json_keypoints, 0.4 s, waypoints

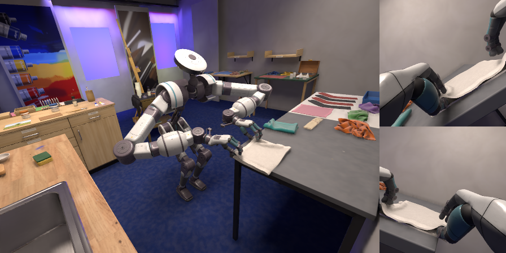R 668 -126 836, 60 39 -70, 76 0 65, 23, tips 21 37 153, 30 80 155, 6 80 154. L 658 86 833, 64 7 -77, -77 0 -64, 13, tips 22 -44 151, 30 -77 153, 6 -78 153. Base. Camera 1176 -866 1407, -72 57 -41, 65 76 -8
{"right": {"points": [596.2, -172.6, 920.4, 651.6, -126.4, 822.2, 684.1, -126.2, 849.9], "thumb": [21.2, 36.6, 152.9], "index": [29.7, 79.5, 154.6], "middle": [5.8, 80.0, 154.4]}, "left": {"points": [581.7, 78.2, 925.3, 645.6, 86.1, 822.7, 670.7, 86.2, 843.6], "thumb": [22.1, -44.1, 151.1], "index": [30.0, -76.8, 153.4], "middle": [6.0, -77.7, 153.5]}, "base": [0.0, 0.0, 0.000]}

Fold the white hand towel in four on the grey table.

{"right": {"points": [594.8, -172.1, 922.3, 649.1, -126.0, 823.4, 681.8, -125.8, 850.6], "thumb": [21.1, 36.8, 152.9], "index": [29.7, 79.4, 154.6], "middle": [5.9, 80.6, 154.8]}, "left": {"points": [580.5, 78.7, 928.1, 642.3, 86.4, 824.1, 669.3, 86.6, 846.0], "thumb": [21.1, -41.8, 152.6], "index": [29.5, -77.7, 154.5], "middle": [6.0, -77.2, 154.4]}, "base": [0.0, 0.1, 0.000]}
